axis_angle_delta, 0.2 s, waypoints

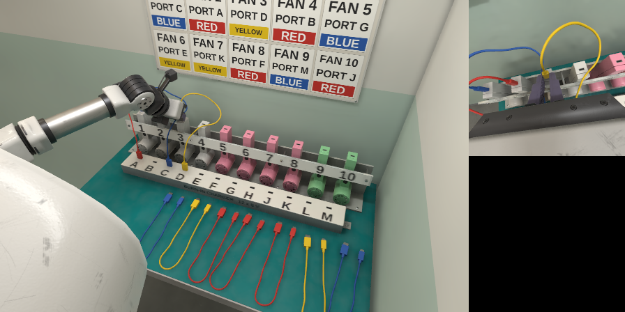R 846 212 173, 70 2 -72, 3 -100 0, 12. Base. Camera 186 -260 691, 69 31 -65, 40 -92 -1

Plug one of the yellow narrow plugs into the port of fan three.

position: -0.1 0.0 0.0; rotation: 0.29 0.61 0.74 0.1; gripper: 2.6
base: 0.0 0.0 0.0
